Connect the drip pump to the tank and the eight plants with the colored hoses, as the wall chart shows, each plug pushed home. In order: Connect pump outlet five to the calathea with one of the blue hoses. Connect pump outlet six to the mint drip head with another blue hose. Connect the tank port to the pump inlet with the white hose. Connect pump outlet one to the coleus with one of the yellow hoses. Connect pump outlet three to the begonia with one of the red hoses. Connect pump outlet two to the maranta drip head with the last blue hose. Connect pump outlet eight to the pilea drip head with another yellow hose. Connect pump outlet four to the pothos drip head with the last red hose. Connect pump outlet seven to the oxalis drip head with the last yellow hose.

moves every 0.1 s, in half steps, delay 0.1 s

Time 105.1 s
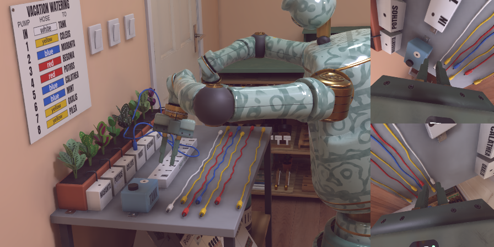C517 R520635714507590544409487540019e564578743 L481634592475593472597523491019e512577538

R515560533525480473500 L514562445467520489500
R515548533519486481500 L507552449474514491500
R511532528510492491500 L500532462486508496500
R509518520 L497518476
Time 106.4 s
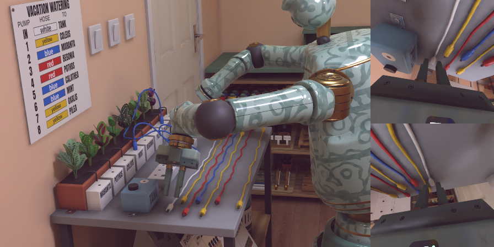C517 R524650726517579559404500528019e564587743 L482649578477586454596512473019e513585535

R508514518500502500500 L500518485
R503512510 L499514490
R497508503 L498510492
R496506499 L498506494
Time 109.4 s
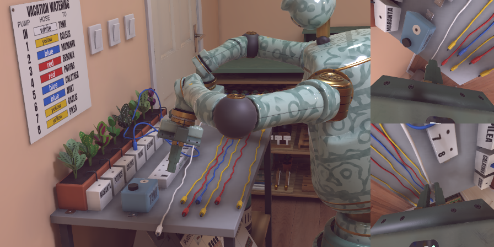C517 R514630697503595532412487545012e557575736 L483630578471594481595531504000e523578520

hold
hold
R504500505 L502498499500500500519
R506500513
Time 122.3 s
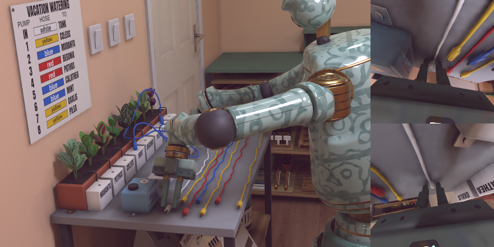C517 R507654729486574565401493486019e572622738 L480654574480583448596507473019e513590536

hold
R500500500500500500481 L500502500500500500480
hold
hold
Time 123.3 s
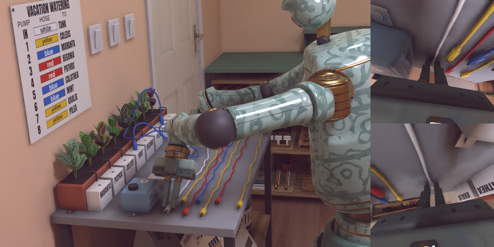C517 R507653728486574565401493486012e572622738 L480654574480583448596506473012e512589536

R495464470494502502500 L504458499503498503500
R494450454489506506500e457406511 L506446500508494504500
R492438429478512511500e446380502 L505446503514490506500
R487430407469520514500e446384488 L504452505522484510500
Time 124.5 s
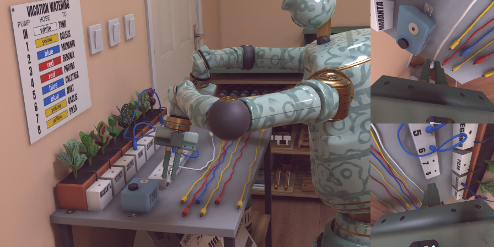C517 R500625688481593532407472524000e552585730 L481635577475593473596526502012e519580524

R503498501500500500519
R508500512505498496500
R517502528510494491500
R532504553520486483500
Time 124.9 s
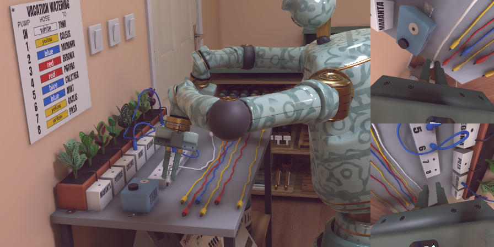C517 R502626691483592535406474522019e553584731 L481635577475593473596526502012e519580524

R543508575526482477500
R548518583531480473500
R549530581531480473500
R545556568528482476500e520512523
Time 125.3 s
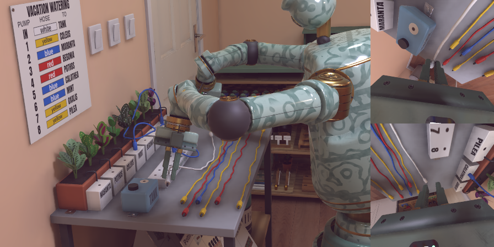C517 R511629707492585551401488504019e558582738 L481635577475593473596526502012e519580524

R537578551521486481500e516536516
R525584540515490487500
R517572532510494491500
R510548524507496496500
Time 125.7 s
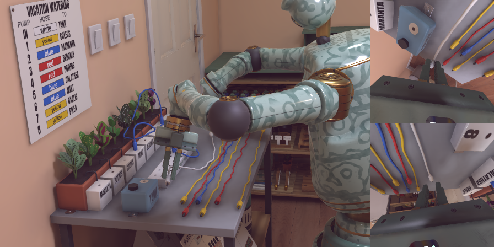C517 R516644716496580560400499496019e561589740 L481635577475593473596526502012e519580524

R504522518
R501506510500500500500
hold
hold
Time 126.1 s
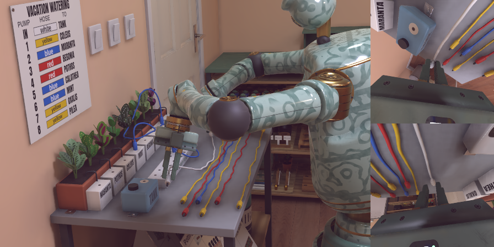C517 R517649719497579562400500495019e563595742 L481635577475593473596526502012e519580524

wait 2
R501504504
R499508511500502500500
R499516517500504500500
R498520520500504500500
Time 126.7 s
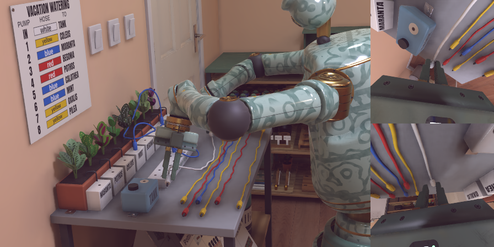C517 R516651721498579562400500496019e564597742 L481635577475593473596526502012e519580524

R500522519
R500518515
R501512508
R501508504
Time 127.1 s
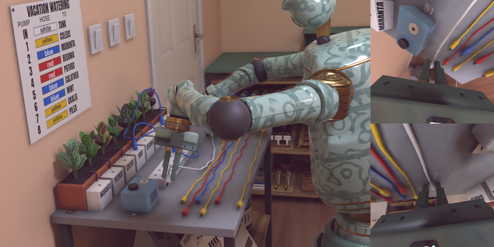C517 R516655724499579562400500497019e566601743 L481635577475593473596526502012e519580524

hold
hold
hold
R502502499500500500481
hold
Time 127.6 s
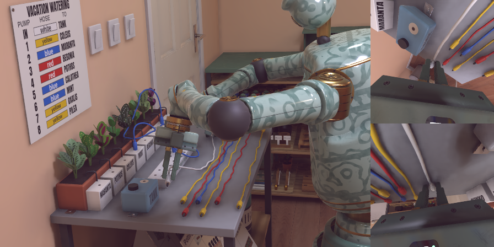C517 R516655724498579562400500497019e566601743 L481635577475593473596526502012e519580524

hold
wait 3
R501494496 L501498502503498501500
R498482488
R493460471495504504500 L501498502508494504500
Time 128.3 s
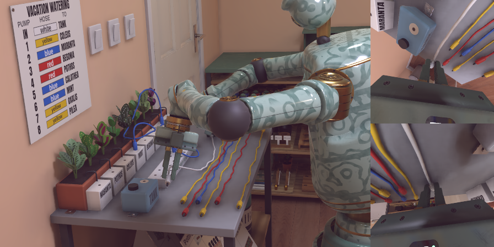C517 R516653723498579562400500497012e565599743 L481635577475593474596527503012e520580524

R491444451488508508500 L501498504514490506500
R483432426479514513500 L502496506521486508500
R479428408470520518500 L501494508526484510500
R475426395463526522500 L501494510530480514500
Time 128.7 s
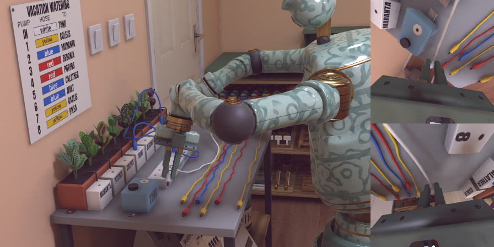C517 R512640709496586551401491507012e559588739 L481634578472595484594531516012e523582520

R473426389460526525500 L501496510532478515500
R470430388460526525500e473474469 L500494513532478515500
R470436386460526525500e472484465 L499494511531480513500
R469448384458528526500 L499492511533478512500
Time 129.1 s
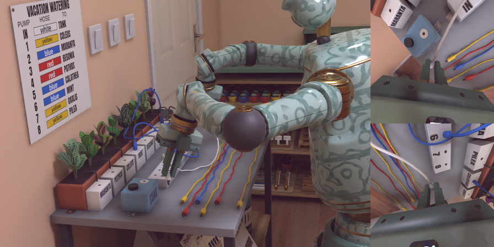C517 R507627689488595529406480527012e555582734 L481633580464593498587534535012e526584515

R469460384458528526500 L499492511534478514500
R469472382459528528500 L499490511535476516500
R466482381459528528500 L499492511536476516500
R466484381457526529500 L497492509536478516500
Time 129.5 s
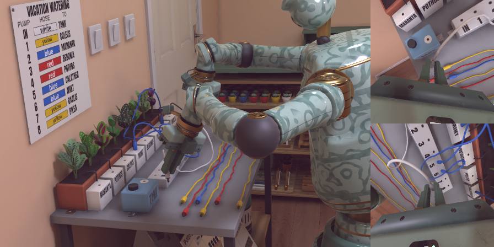C517 R501620664474596506418475552012e549582726 L480632582454588513576532557012e532586509

R467484383457526529500 L499490509534478514500
R467482383457526529500 L499488511534476514500
R467484384459528528500e479544440 L499490511536476514500
R466494393459526528500 L498490507534478514500
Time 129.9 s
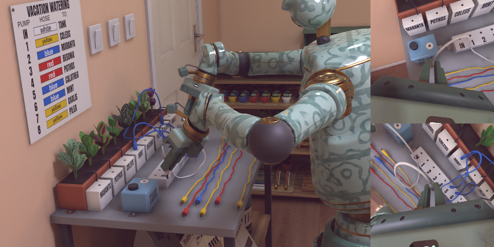C517 R494617640455588485435479573012e544588715 L480630584441577525561522576012e539587504

R469508409460524525500 L498490507532478515500
R471534436464522524500 L500490506530480514500
R475558460469520522500 L500492506526484510500
R478572478473518519500 L499492504522486510500
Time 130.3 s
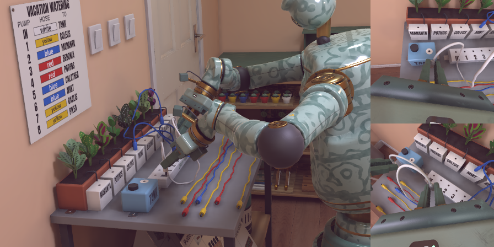C517 R487621624438574473451490587012e542600705 L479628586430564531548509588012e543589502

R481572487476516516500 L499492504518488509500
R486558496483512512500 L499494503513490506500
R491538499490508507500 L501496502509494503500
R496518499
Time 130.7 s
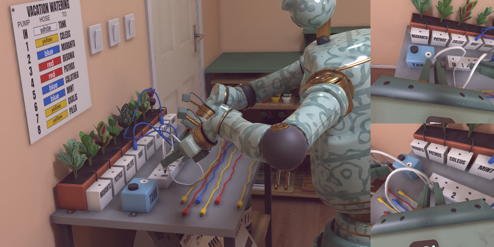C517 R483635621428563470461500592012e547616704 L479627586424556533540500592012e545590501

R500506500
hold
hold
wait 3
R491502499 L488502502
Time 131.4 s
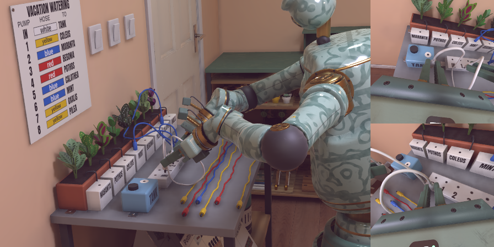C517 R483636621428562470461500592012e548617704 L479627586424556533540500592012e545590501

R478506497 L474506504
R460512492 L456512508
R448516489 L445516511
R449520491 L445518511501498502500
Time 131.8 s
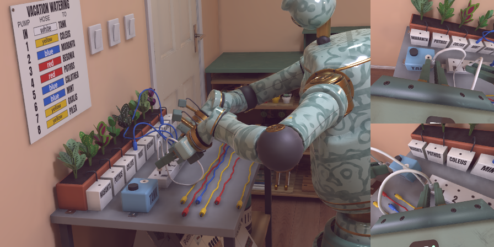C517 R478637620428562470461500592012e547616702 L474628587424556533540500592012e542591502

R460518492499500503500 L455518510
R477514495 L473512507e483504514
R491508497 L488508502e492496507
R498504501
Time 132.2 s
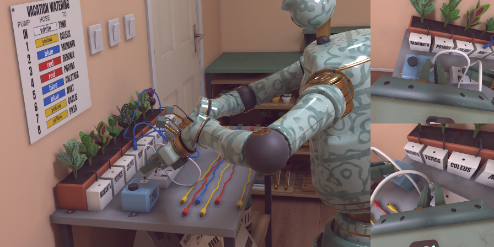C517 R469641618427562470461500592012e546616698 L464633589424556532539500592012e536593507

hold
hold
R502498499
hold
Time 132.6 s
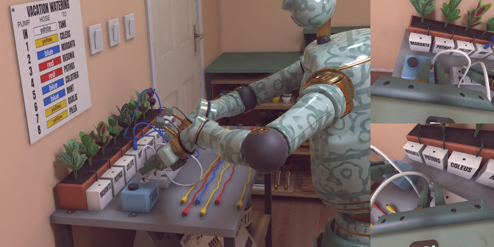C517 R469642618427562470461500592012e546616698 L464633589423556532539500592012e536593507

hold
hold
hold
hold
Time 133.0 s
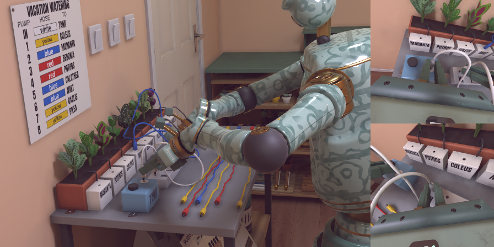C517 R469642618427562470461500592012e546616698 L464633589423556532539500592012e536593507

hold
hold
hold
hold
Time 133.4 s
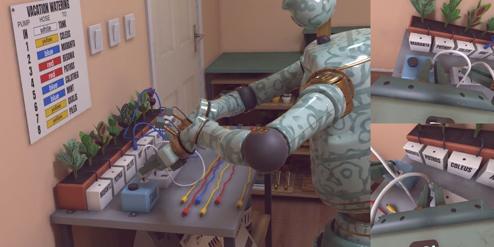C517 R469642618427562470461500592012e546616698 L464633589423556532539500592012e536593507

hold
R500500500 L503502501
R501502502 L503504501
R501506502 L503506501
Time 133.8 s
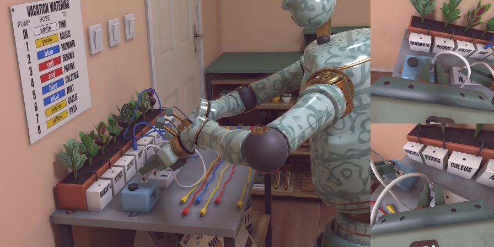C517 R469642618427562470461500592012e546616698 L464633589423556532539500592012e536593507

R500508500 L500508500
R499510498 L498510501
R499512498 L498514501
R499516498 L498516501
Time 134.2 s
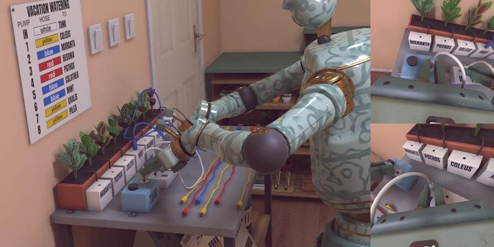C517 R469643618427561470462499592012e546617697 L464634589423555532539500592012e536594507

R500518500 L498516501
R499518498 L498520501
R499522498 L498524501
R499526498 L498526501
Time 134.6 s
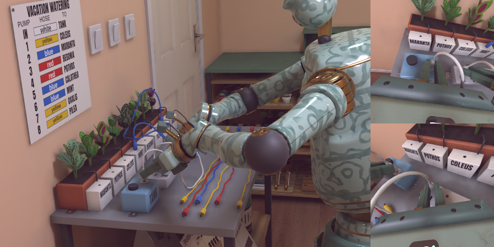C517 R469644619426560470462499592012e547618698 L464635589422554533539500592012e536594507

R499524498 L500524500
R499526498 L498528501
R499532498 L498534501
R496504499501500497500 L496504499499500498500
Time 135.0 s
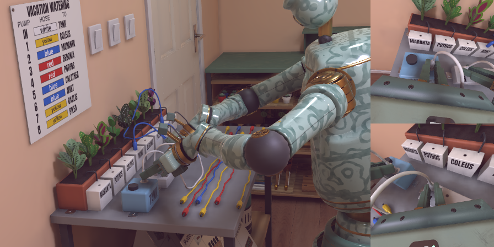C517 R469645619425559469462499592012e547619698 L464637589421552533539501592012e536595507

R497504499
R497504499501500496500
hold
hold
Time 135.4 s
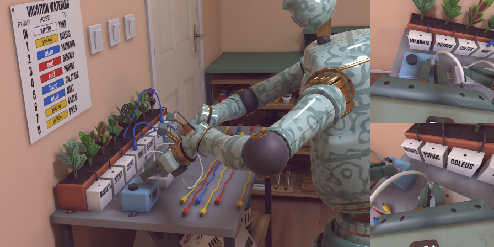C517 R469645619426560470462500592012e547618698 L464637589422553533539500592012e536595507

hold
R500502500501498496500 L496500499
R500498500 L496498499
hold
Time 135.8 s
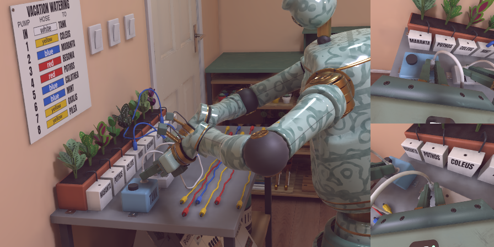C517 R469645619427561469461500592012e547618698 L464637589422554533539500592012e536595507

hold
L500498500500500500500
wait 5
L502498499
hold
R502498499500500500510 L502498499500500500510
R500498500500500500508 L502498499500500500508
